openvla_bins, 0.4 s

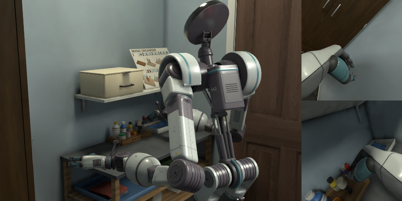R -43 151 2449, -81 52 27, 19 -21 96, 0, tips 23 43 154, 25 70 155, 8 56 79. L -381 300 1734, -77 6 64, 64 -6 77, 22, tips 21 -37 154, 30 -80 155, 6 -79 155. Base. Camera 718, 0 -98 -19

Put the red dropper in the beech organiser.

129 130 129 128 128 128 0 128 128 128 128 128 128 128 128 128 128 128 128 128 128 128 47 128 128 128 128 128 128 128 128 128 128 128 128
